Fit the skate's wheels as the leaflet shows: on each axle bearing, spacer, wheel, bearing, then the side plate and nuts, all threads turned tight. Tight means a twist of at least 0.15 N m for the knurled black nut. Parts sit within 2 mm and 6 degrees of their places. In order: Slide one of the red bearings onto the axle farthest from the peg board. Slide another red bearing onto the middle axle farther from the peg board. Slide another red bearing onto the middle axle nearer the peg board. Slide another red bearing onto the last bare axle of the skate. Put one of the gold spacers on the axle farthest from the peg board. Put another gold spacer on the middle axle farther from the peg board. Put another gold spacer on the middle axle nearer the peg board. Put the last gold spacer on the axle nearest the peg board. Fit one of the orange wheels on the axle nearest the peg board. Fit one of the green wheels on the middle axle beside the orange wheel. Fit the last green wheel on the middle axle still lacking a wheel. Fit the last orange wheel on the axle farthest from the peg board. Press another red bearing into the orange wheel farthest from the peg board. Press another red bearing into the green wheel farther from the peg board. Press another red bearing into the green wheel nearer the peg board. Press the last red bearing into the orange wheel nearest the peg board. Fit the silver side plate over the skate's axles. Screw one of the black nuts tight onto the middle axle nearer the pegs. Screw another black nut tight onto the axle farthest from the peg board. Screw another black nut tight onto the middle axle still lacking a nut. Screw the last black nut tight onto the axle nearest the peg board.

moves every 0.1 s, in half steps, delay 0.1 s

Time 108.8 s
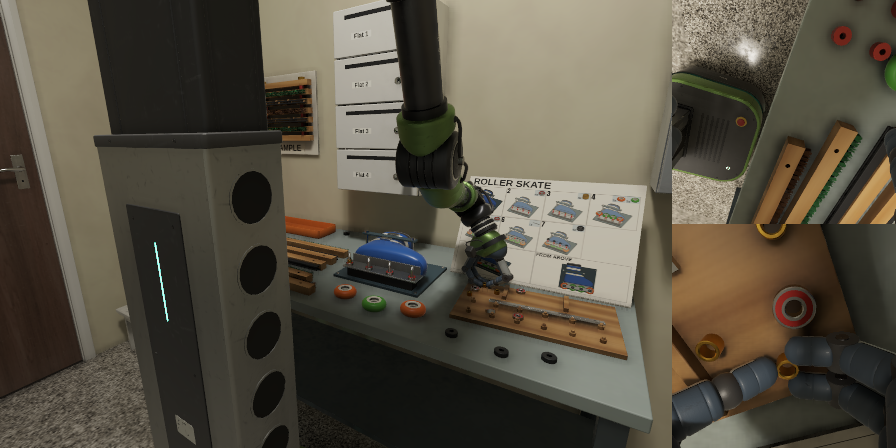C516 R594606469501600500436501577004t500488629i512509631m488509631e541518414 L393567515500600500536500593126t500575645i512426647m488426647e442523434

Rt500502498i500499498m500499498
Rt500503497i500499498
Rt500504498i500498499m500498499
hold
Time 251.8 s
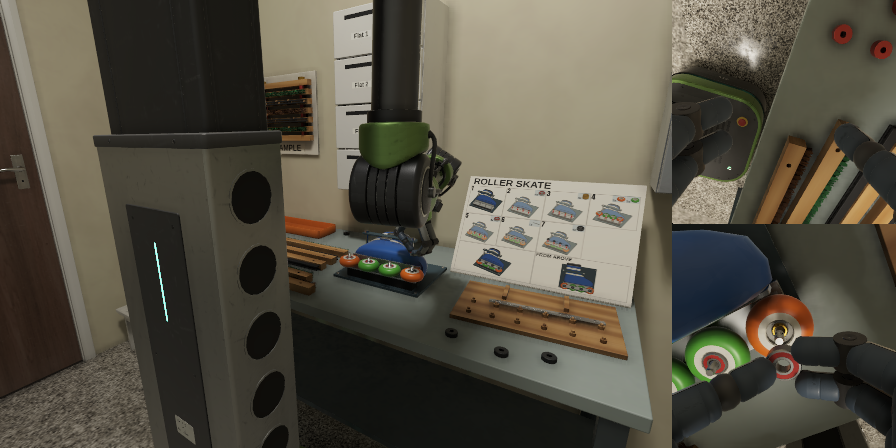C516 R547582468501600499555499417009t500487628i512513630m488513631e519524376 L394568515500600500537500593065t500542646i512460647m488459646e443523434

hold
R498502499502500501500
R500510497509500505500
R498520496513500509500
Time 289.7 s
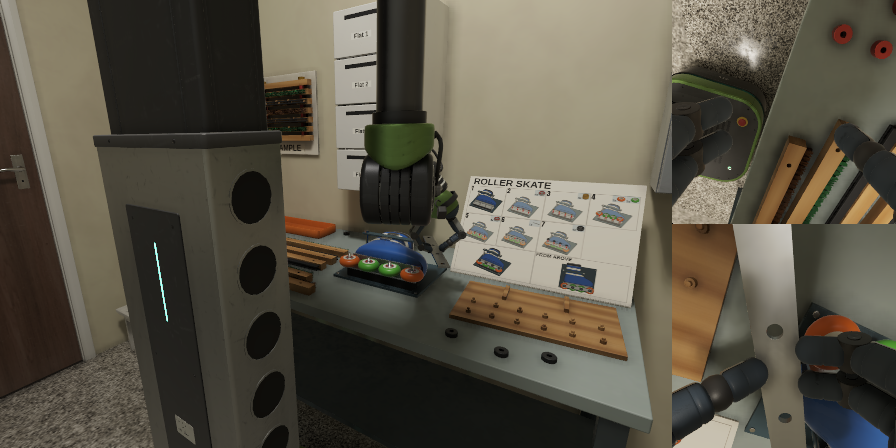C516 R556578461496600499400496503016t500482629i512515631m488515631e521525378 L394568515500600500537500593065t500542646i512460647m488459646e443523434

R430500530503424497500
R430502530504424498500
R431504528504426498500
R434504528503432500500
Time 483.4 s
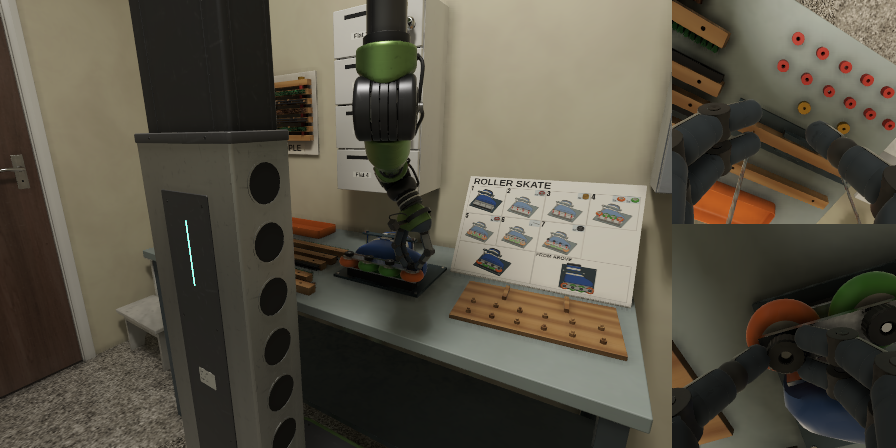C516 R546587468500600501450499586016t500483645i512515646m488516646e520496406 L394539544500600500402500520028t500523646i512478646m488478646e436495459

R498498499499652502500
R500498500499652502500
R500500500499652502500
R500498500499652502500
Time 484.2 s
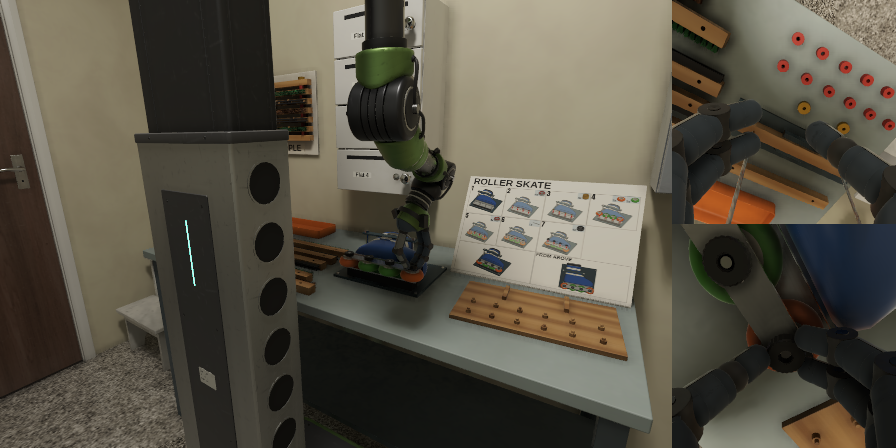C516 R546588468500600500595500530016t500483645i512515646m488515646e519496408 L394539544500600500402500520028t500523646i512478646m488478646e436495459

R500498500500652500500
R500498500500652500500
R501498498501652498500
R501498498501652498500
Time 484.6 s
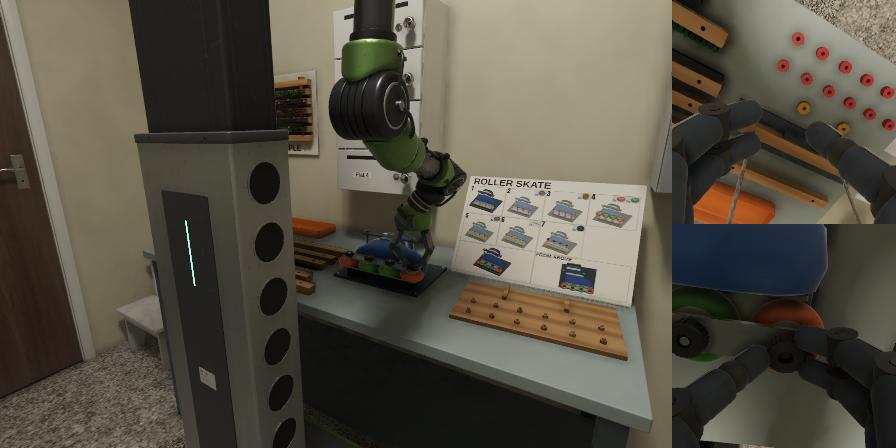C516 R546588469500600499583500444016t500483645i512515646m488516646e511495399 L394539544500600500402500520028t500523646i512478646m488478646e436495459

R500498497501650498500
R500498497503634500500
R500498497501612498500
R500500497501594498500
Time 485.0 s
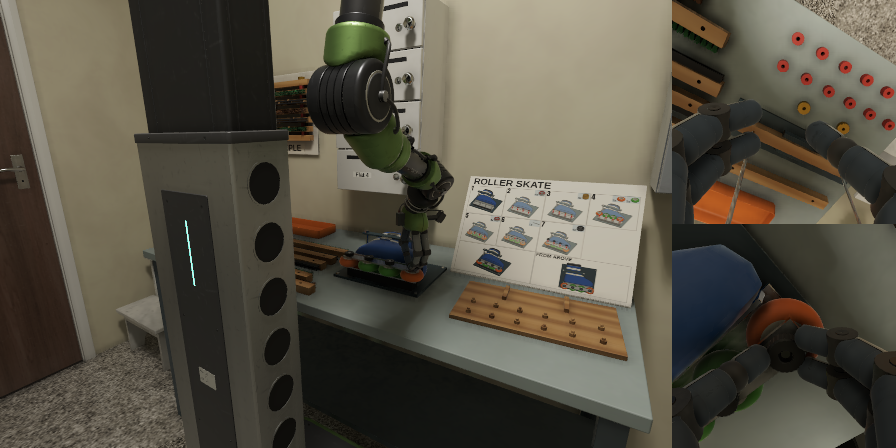C516 R546587469499600499524499403016t500482645i512515646m488516646e505493391 L394539544500600500402500520028t500523646i512478646m488478646e436495459

R500500497501578498500
R498498499501550498500
R498498499501524498500
hold
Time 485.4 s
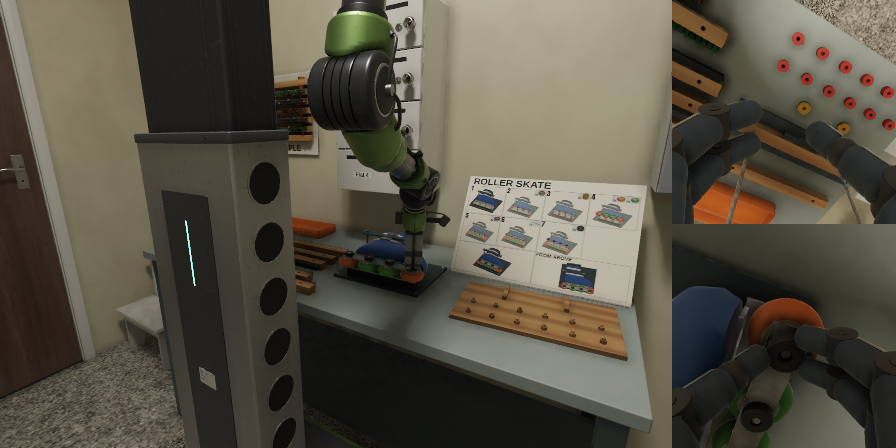C516 R546587469499600500482500402016t500483645i512516646m488516646e506491385 L394539544500600500402500520028t500523646i512478646m488478646e436495459

hold
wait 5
Rt500506498i500496499m500495498
Rt500501500i500499500m500499500
Rt500499500i500501500m500501500
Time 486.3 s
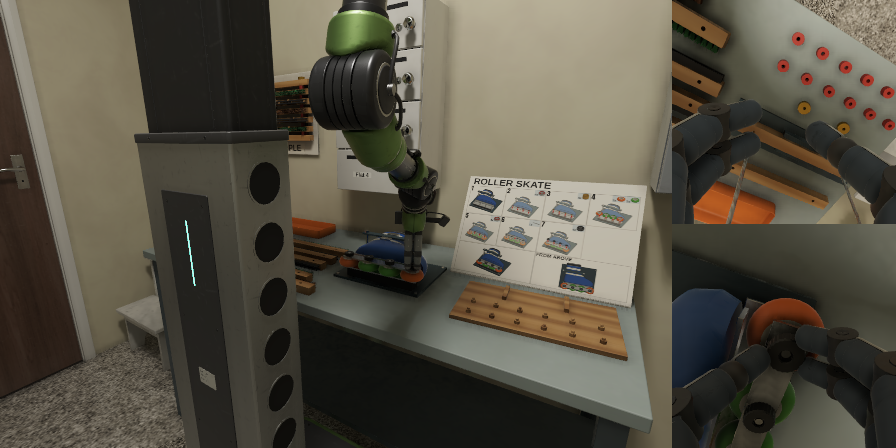C516 R546587469500600500481500402019t500481645i512517646m488517647e506491385 L394539544500600500402500520028t500523646i512478646m488478646e436495459

Rt500498500i500502500m500502500
R498498499t500498500i500503500m500503500
hold
Ri500501500
Rm500502500
R500500497500492500500t500499500i500501500
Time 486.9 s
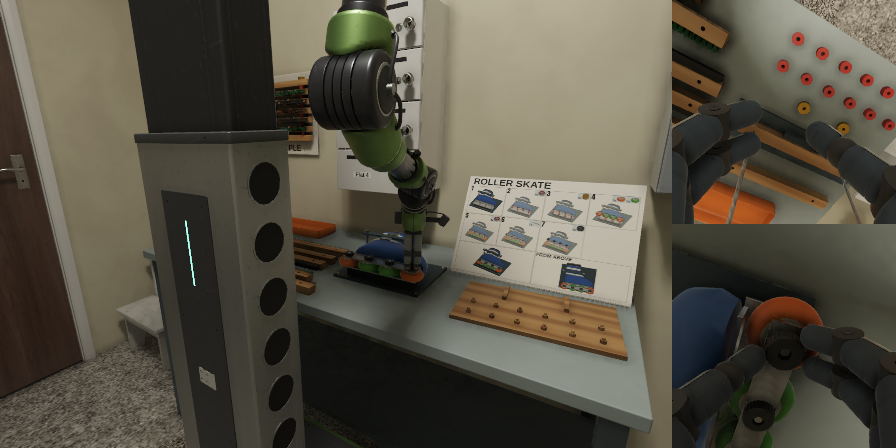C516 R546587469500600500481500402023t500480645i512519646m488519647e506491384 L394539544500600500402500520028t500523646i512478646m488478646e436495459

R500498497500468500500
R500496497500442500500t500499500
R499494502500422500500i500501500
R499496502500402500500
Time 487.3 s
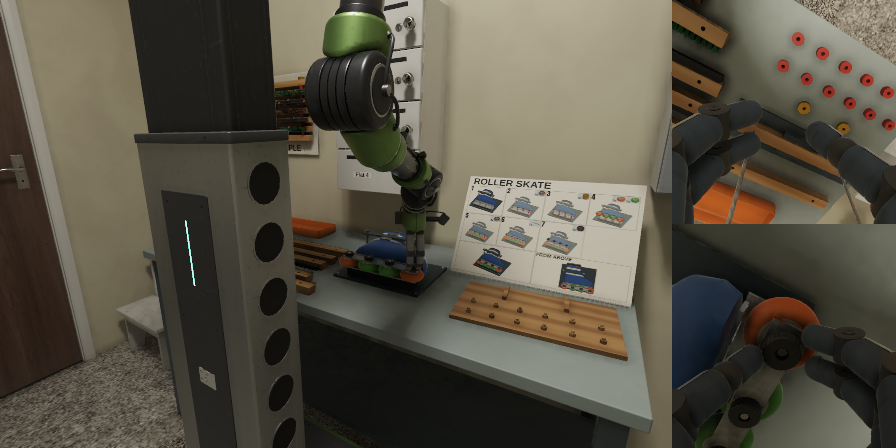C516 R546587468500600500501500400025t500478646i512520646m488520647e505491386 L394539544500600500402500520028t500523646i512478646m488478646e436495459

R499498502500380500500
R500498500502360501500
R502498501502350501500
R500498500502348501500
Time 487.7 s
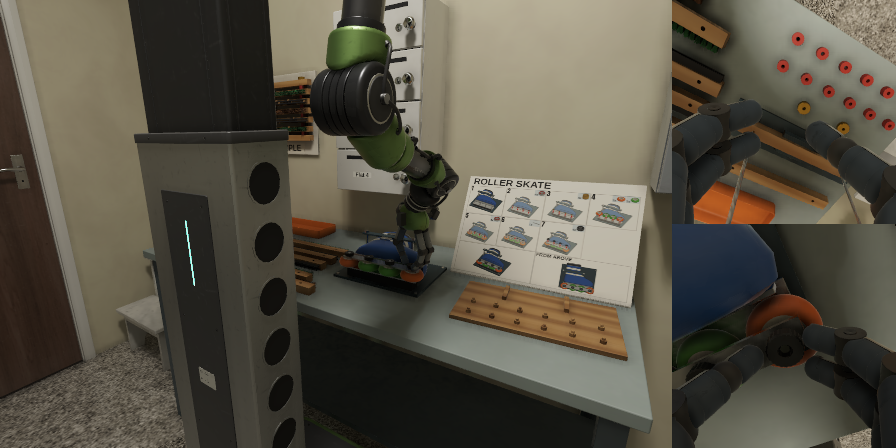C516 R545587468501600500574499432025t500478646i512520646m488520647e508494396 L394539544500600500402500520028t500523646i512478646m488478646e436495459

R501500498499348502500
R500500497499346502500
R501498498499346502500
R500498497499346502500
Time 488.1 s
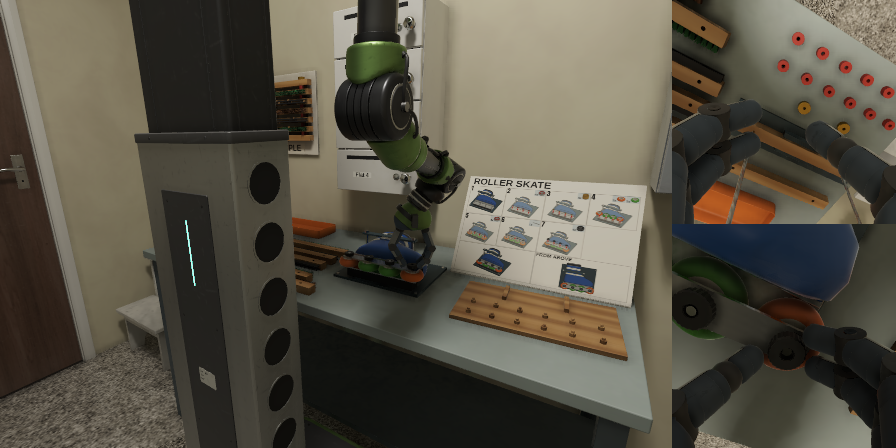C516 R545587468500600501599500516025t500478646i512520646m488520647e517496406 L394539544500600500402500520028t500523646i512478646m488478646e436495459

R501498498498348499500
R500500497498348499500
R500500497498348499500
R500498497497348500500
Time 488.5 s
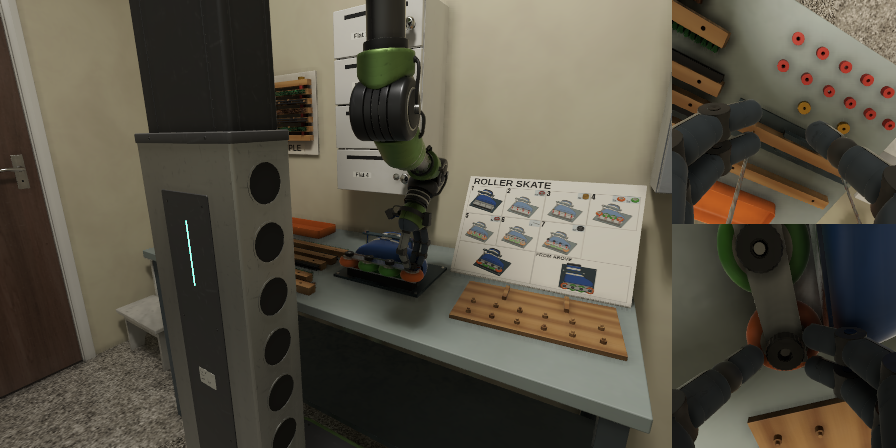C516 R546587468500600501559499581025t500478646i512520646m488520647e520496411 L394539544500600500402500520028t500523646i512478646m488478646e436495459

R501498498500348500500
R501498498500348500500
R500500497500348500500
R500498497498348499500
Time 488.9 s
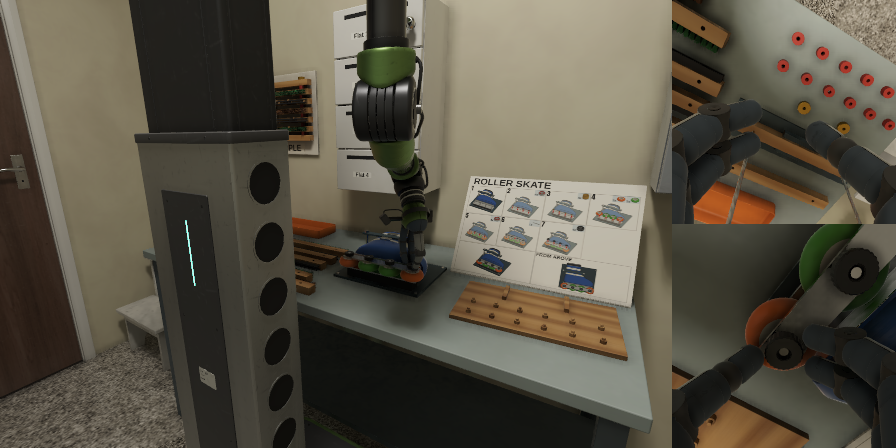C516 R546587468499600501463499593025t500478646i512520646m488520647e520496408 L394539544500600500402500520028t500523646i512478646m488478646e436495459

R500498497500348500500
R500498497501348498500
R500500497501348498500
R500500497501348498500
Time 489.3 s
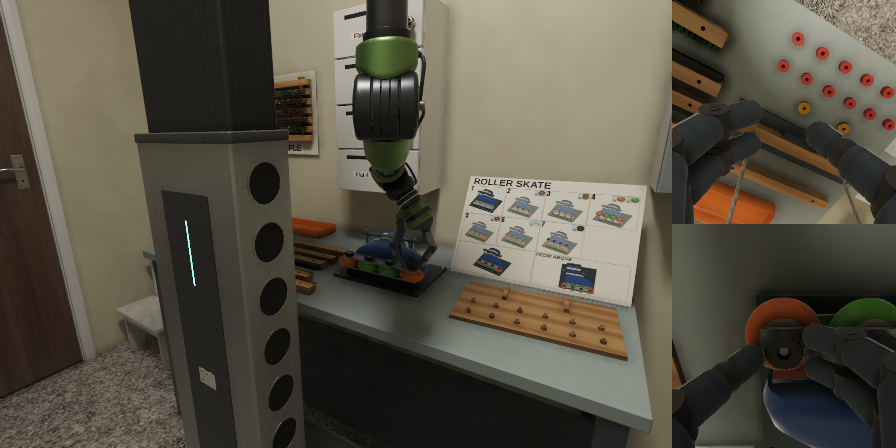C516 R546587468499600500408499540025t500478646i512520646m488520647e519496399 L394539544500600500402500520028t500523646i512478646m488478646e436495459

R498500499501348498500
R500500500503362500500
R500500500503382500500
R500502500502400501500
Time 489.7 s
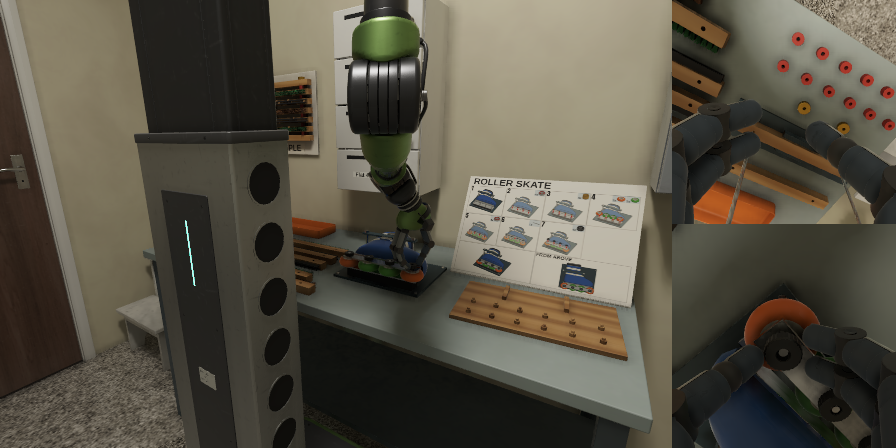C516 R546587468500600499414499449025t500478646i512520646m488520647e515492385 L394539544500600500402500520028t500523646i512478646m488478646e436495459

R500502500503416500500
R500502500503444500500
hold
hold
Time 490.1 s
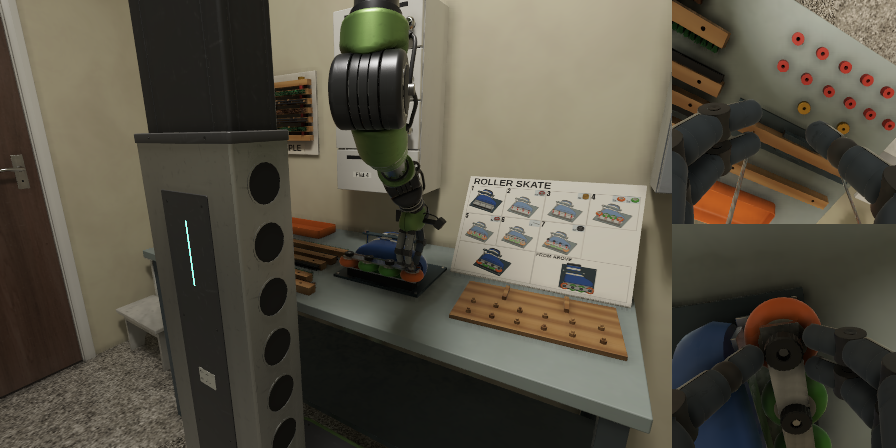C516 R546587469500600500439500420025t500478646i512520646m488520647e511491382 L394539544500600500402500520028t500523646i512478646m488478646e436495459

hold
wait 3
R501500498
hold
hold
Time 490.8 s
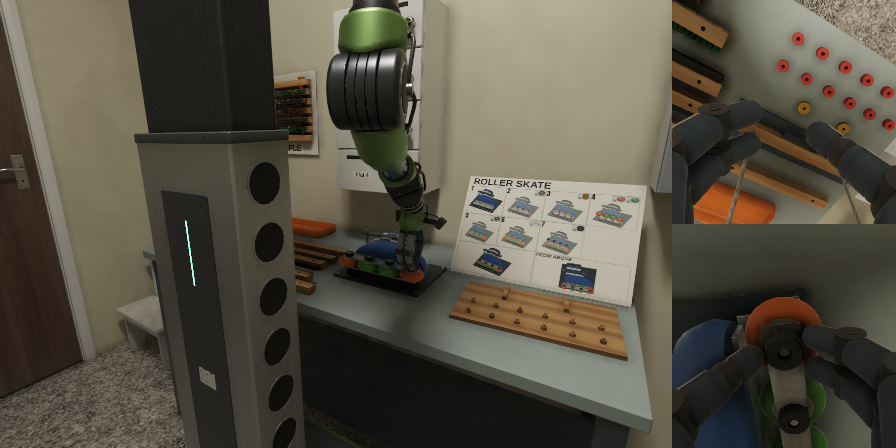C516 R546587469500600500440500420025t500478646i512520646m488520647e511491382 L394539544500600500402500520028t500523646i512478646m488478646e436495459

hold
Rt500505500i500496500m500495500
hold
Rt500505500i500496500m500495500
Rt500501499i500501500m500499499
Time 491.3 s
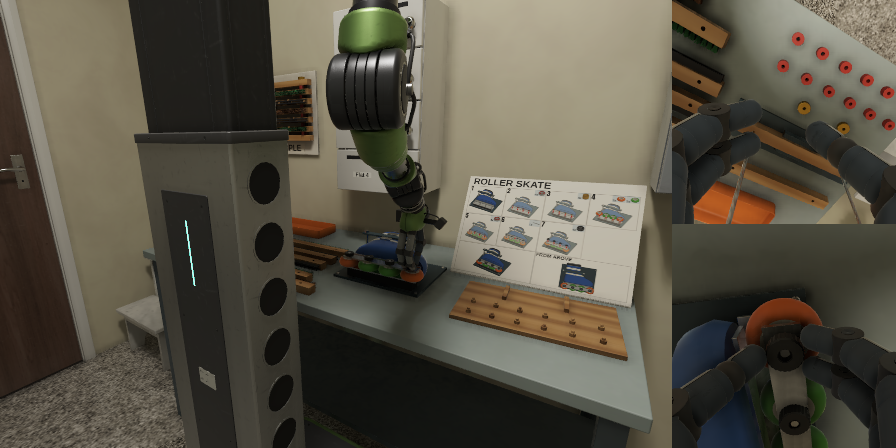C516 R546587469500600500440500420019t500481646i512517646m488517647e511491382 L394539544500600500402500520028t500523646i512478646m488478646e436495459

Rt500504498i500498499m500498499
Rt500508497i500495498m500495498
R500500497500506500500t500511496i500493498m500492498
R500500497500530500500
R500500497500556500500t500510496i500494498
R500500497500576500500
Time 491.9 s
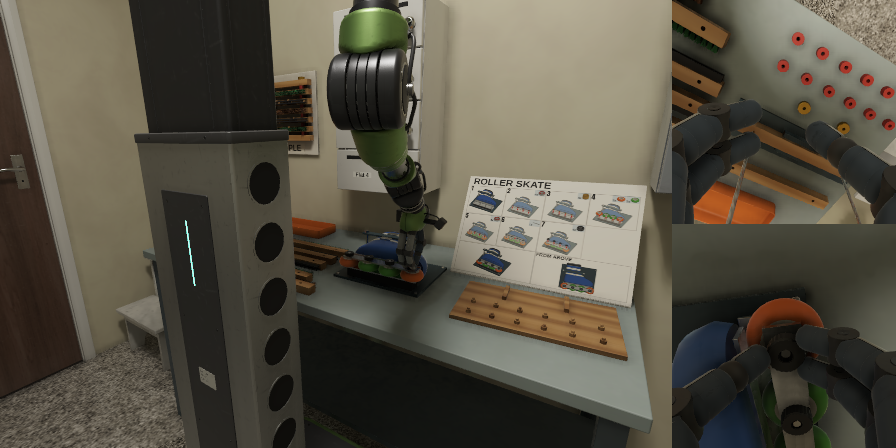C516 R546587469500600500436500423016t500483645i512516646m488515646e512491383 L394539544500600500402500520028t500523646i512478646m488478646e436495459

R500500497500596500500
R500500497500620500500
R500500497498640499500
R500500497498650499500
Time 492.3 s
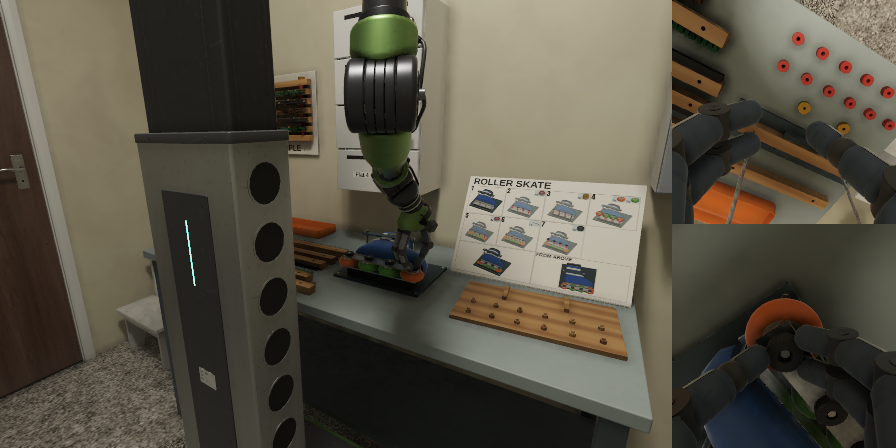C516 R546587469499600501403499475016t500483645i512515646m488515646e517494389 L394539544500600500402500520028t500523646i512478646m488478646e436495459

R498498499498652499500
R498498499498652499500
R498500499497652500500
R498500499497654500500
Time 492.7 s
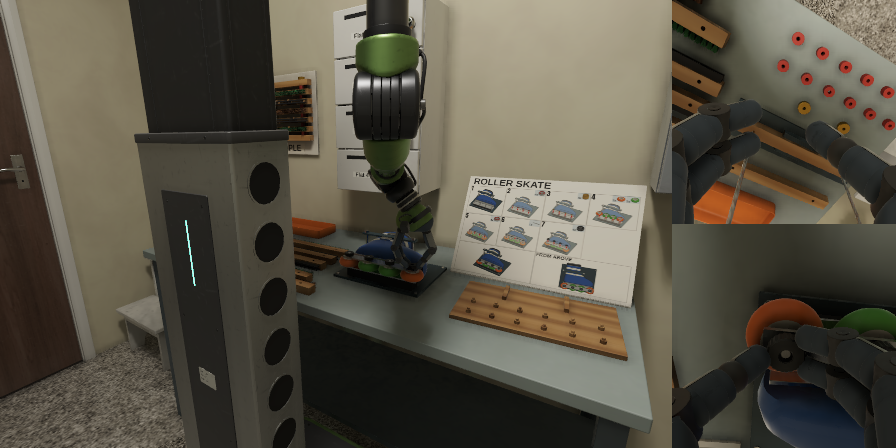C516 R546587468500600501420499559016t500483645i512516646m488515646e519496402 L394539544500600500402500520028t500523646i512478646m488478646e436495459

R498498499499654502500
R498498499499652502500
R498498499499652502500
R498498499499652502500
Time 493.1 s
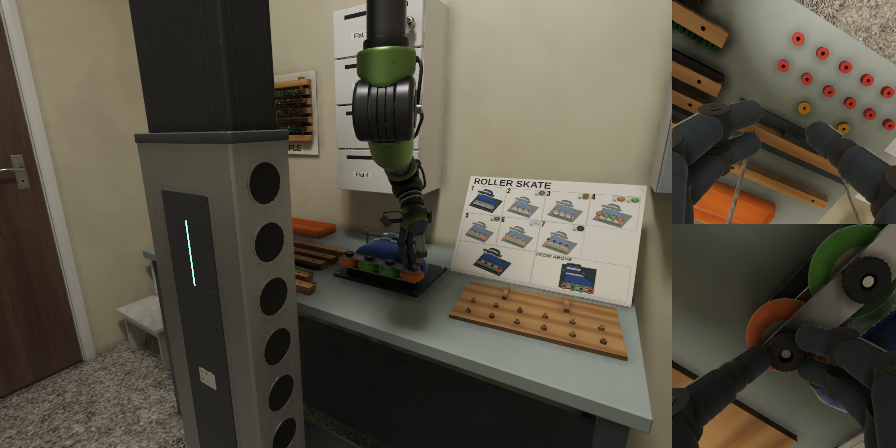C516 R546587468500600501497499600016t500483645i512516646m488515647e521496411 L394539544500600500402500520028t500523646i512478646m488478646e436495459

R498498499499652502500
R500500500499652502500
R500500500500652500500
R500498500500652500500
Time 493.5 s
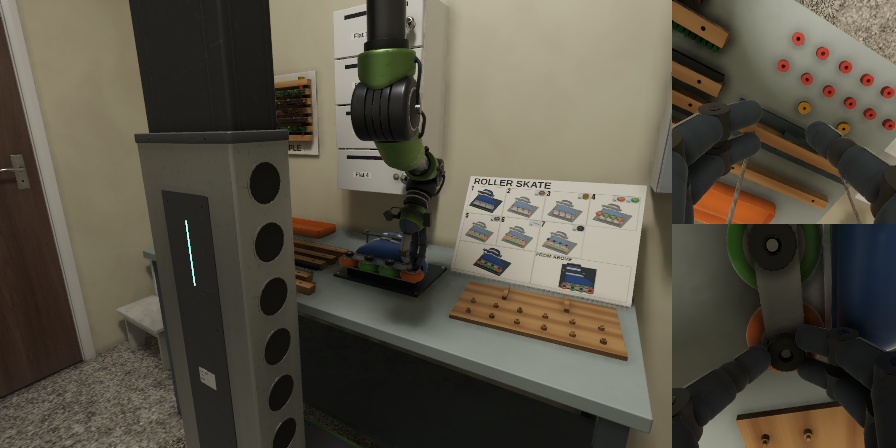C516 R546588468500600500568500573016t500483645i512516646m488515647e521496411 L394539544500600500402500520028t500523646i512478646m488478646e436495459

R500498500500652500500
R500498500502652501500
R500500500502654501500t500509497m500492497
R500498500501654498500
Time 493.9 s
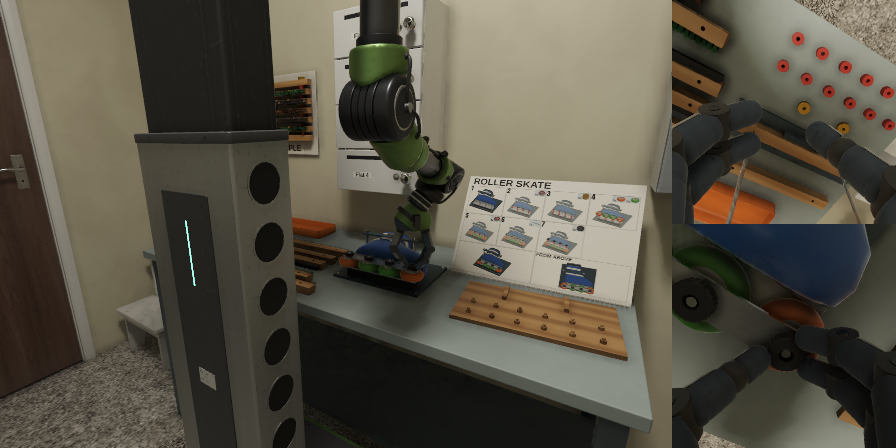C516 R546588469500600500598500482016t500483645i512516646m488515647e513496403 L394539544500600500402500520028t500523646i512478646m488478646e436495459

R500498500500652500500
R500498497501652498500
R501500498501640498500
R500498497501620498500
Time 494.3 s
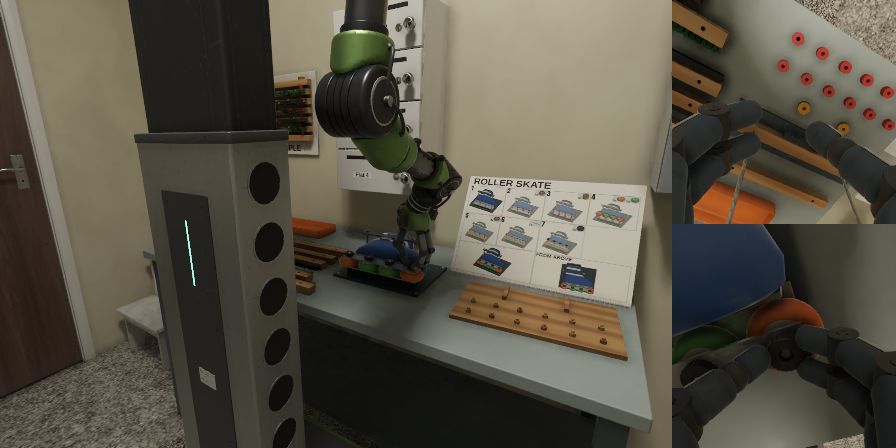C516 R546587469500600499556499417016t500483645i512516646m488515646e507494395 L394539544500600500402500520028t500523646i512478646m488478646e436495459

R500500497501598498500
R500498497501584498500
R500500497501558498500
R498498499501532498500
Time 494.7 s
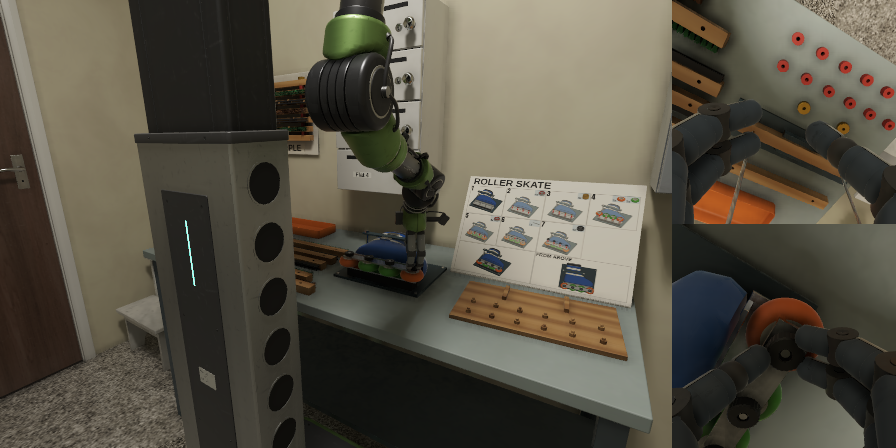C516 R546587469499600499494499400016t500483645i512516646m488515646e505492386 L394539544500600500402500520028t500523646i512478646m488478646e436495459

hold
hold
hold
Rt500507498m500494498
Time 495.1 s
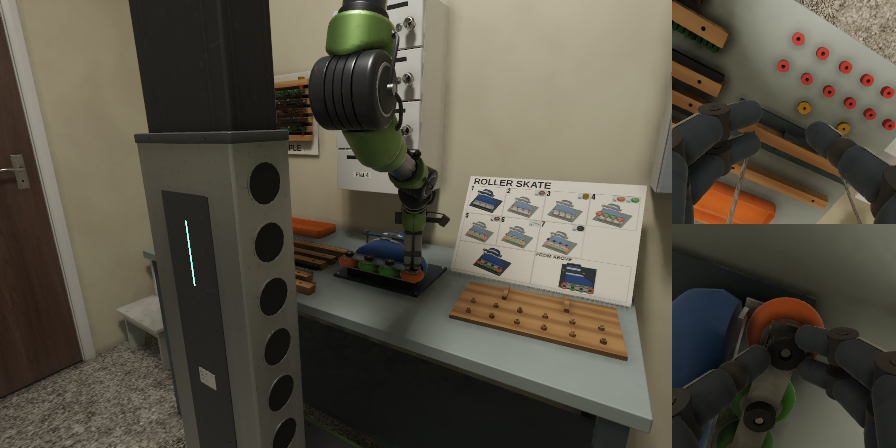C516 R546587469500600500480500402016t500483645i512516646m488515646e506491385 L394539544500600500402500520028t500523646i512478646m488478646e436495459

Rt500503499i500498499m500498499
Rt500499500i500501500m500501500
Rt500498500i500502500m500502500
Rt500498500i500503500m500502500
Ri500502500m500502500
R501500498500496500500i500501500
R501500498500476500500
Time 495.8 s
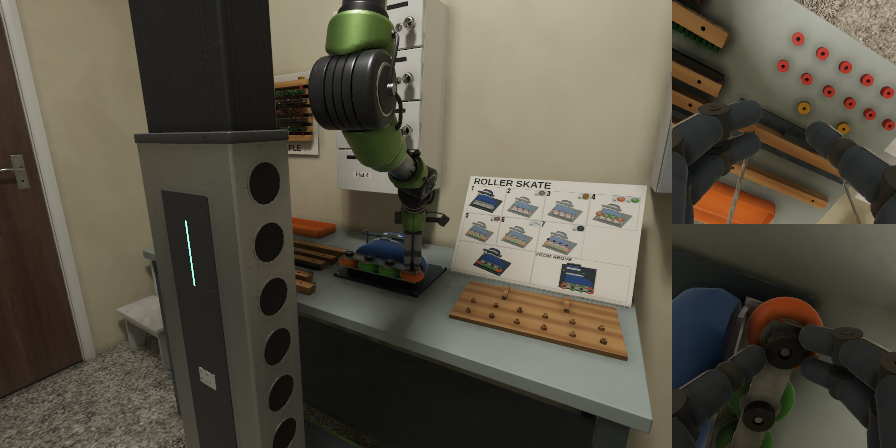C516 R546587469500600500481500402021t500480645i512519646m488518647e506491384 L394539544500600500402500520028t500523646i512478646m488478646e436495459

R501498498500448500500
R500496500500426500500
R499496502500410500500
R499496502500386500500
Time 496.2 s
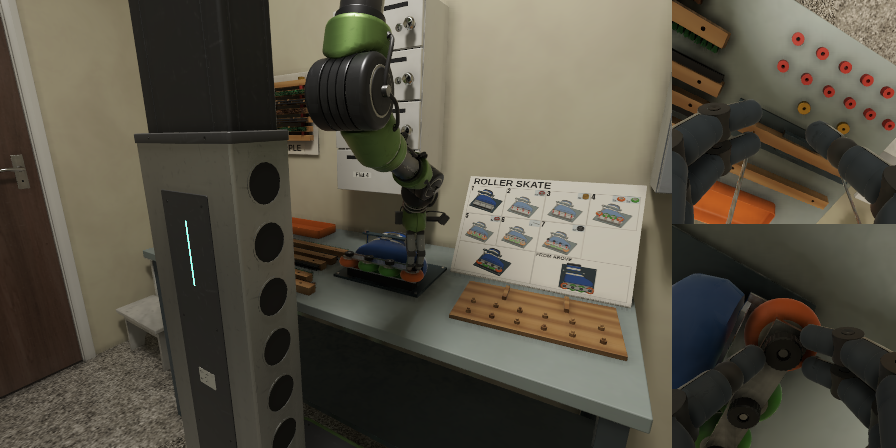C516 R546587468500600499504499400022t500479645i512519646m488518647e505492387 L394539544500600500402500520028t500523646i512478646m488478646e436495459

R500498500502366501500m500502500
R500498500502352501500t500499500i500501500
R500500500502348501500i500501501
R501498498500348500500i500502501
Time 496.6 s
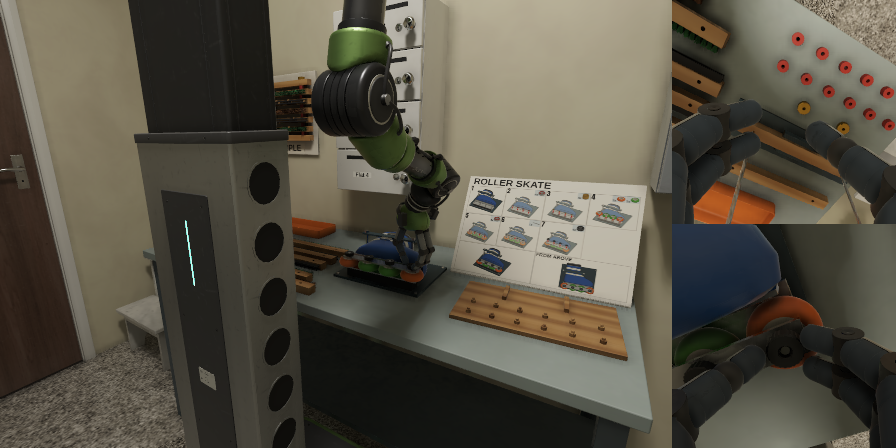C516 R545587469501600500577500436023t500479645i512519646m488520647e510495398 L394539544500600500402500520028t500523646i512478646m488478646e436495459

R501498498499348502500
R500498497499346502500
R500500497497346500500
R501500496497346500500
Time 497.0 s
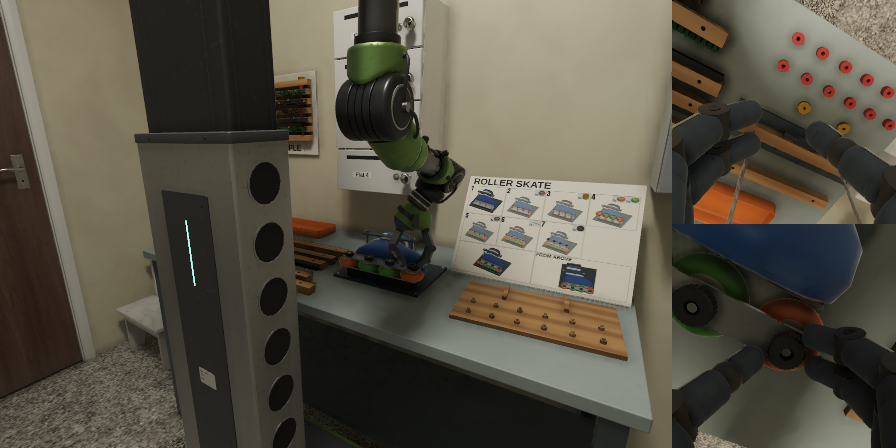C516 R546587469500600501600500508025t500479645i512520647m488520647e516496406 L394539544500600500402500520028t500523646i512478646m488478646e436495459

R501498498498348499500
R501498498498348499500
R501498498500348500500
R500498497500348500500
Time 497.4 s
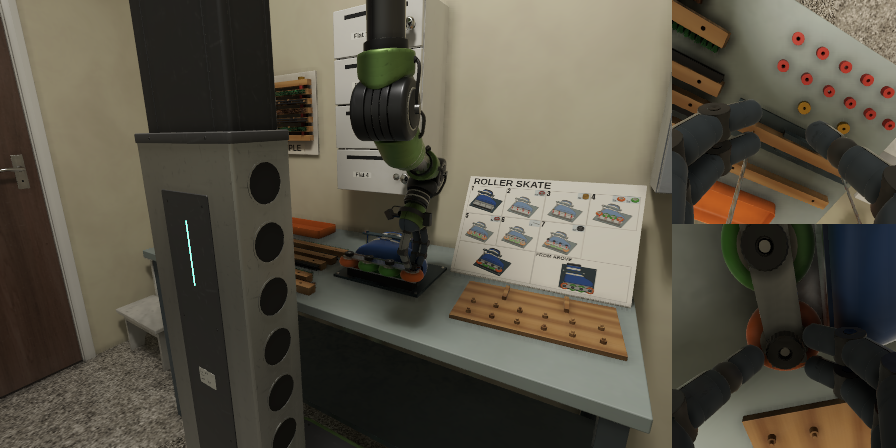C516 R546587468500600501555499583025t500479645i512520647m488520647e521496411 L394539544500600500402500520028t500523646i512478646m488478646e436495459

R500498497499348502500
R500500497498348499500
R501500498498348499500
R500500497501348498500
